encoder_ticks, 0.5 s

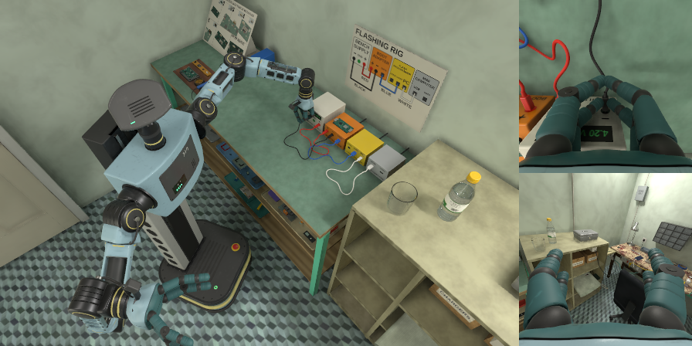R joints 20 56 44 121 -98 75 -100, 455 -413 471, 96 28 -7, 29 -94 18, 112, tips 19 -66 131, 19 66 131, -19 66 131, -19 -66 131. L joints 48 96 -61 83 98 -80 -42, 354 593 56, -3 -4 -100, -88 48 0, 0, tips 19 4 131, 19 -5 132, -19 -10 131, -19 10 130. Torso joints 655. Base. Camera 687 -510 1157, -29 53 -80, 92 39 -7
2274,2685,2548,3423,929,2900,906,112,19,-66,131,19,66,131,-19,66,131,-19,-66,131,2594,3140,1354,2989,3163,1137,1571,0,19,4,131,19,-5,132,-19,-10,131,-19,10,130,655,0,0,2048

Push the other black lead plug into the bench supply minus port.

2274,2686,2546,3423,928,2898,908,112,19,-66,131,19,66,131,-19,66,131,-19,-66,131,2594,3138,1356,2985,3158,1139,1570,0,19,-9,123,19,18,117,-19,12,118,-19,-12,118,655,0,0,2048
